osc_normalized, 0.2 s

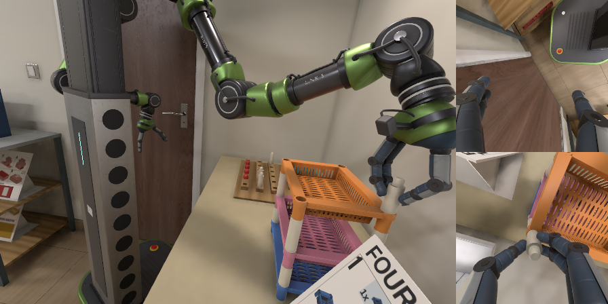R 46 -821 284, 2 3 -100, 54 84 4, 13, tips 0 -15 144, 12 16 146, -12 15 146. L 207 207 92, 29 -3 -96, -95 9 -29, 126, tips 0 75 145, 12 -74 147, -12 -74 147. Base. Camera -393 -795 437, 75 59 -31, 64 -76 8

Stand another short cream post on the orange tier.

[0.000, 0.000, 0.000, 0.000, 0.000, 0.000, 0.75, 0.000, -0.037, 0.009, 0.000, 0.038, 0.007, 0.000, 0.032, 0.007, 0.000, 0.000, 0.000, 0.000, 0.000, 0.000, -1.00, 0.000, 0.000, 0.000, 0.000, 0.000, 0.000, 0.000, 0.000, 0.000, 0.000, 0.000, 0.000]
